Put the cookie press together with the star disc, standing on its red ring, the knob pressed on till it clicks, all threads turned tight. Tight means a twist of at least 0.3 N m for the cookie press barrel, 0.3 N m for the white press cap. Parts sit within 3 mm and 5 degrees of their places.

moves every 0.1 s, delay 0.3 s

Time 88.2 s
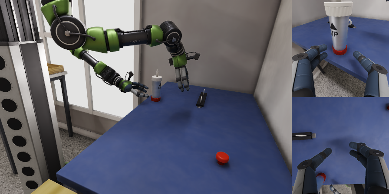C522 R548557419531594486461499408046t500468645i512531646m488531646e439505395 L503582470594534510507510401066t500542645i512459647m488459647e385509507

R511515435498506497500
R509516435498505497500
R507516434498505497500
R505517435499506497500
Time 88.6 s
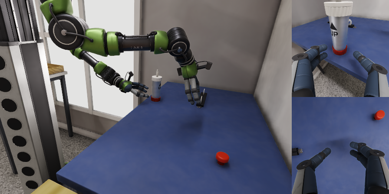C522 R554563398533593483454499411047t500467645i512532647m488532647e441505390 L503582470594534510507510401066t500542645i512459647m488459647e385509507

R503517435499506497500
R501517435498506497500
R501516437498505497500
R500514446498505498500
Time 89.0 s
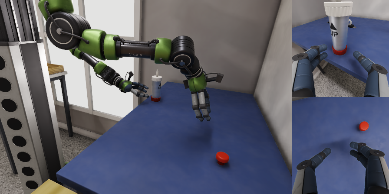C522 R556569375535591479449500414047t500467645i512532647m488532647e443504384 L503582470594534510507510401066t500542645i512459647m488459647e385509507

R499511457499504498500
R499506474
hold
R499500497
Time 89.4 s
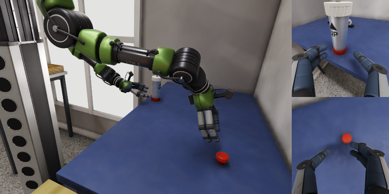C522 R556574356536590476444500417047t500467645i512532647m488532647e446502378 L503582470594534510507510401066t500542645i512459647m488459647e385509507

hold
hold
hold
hold
R499499501
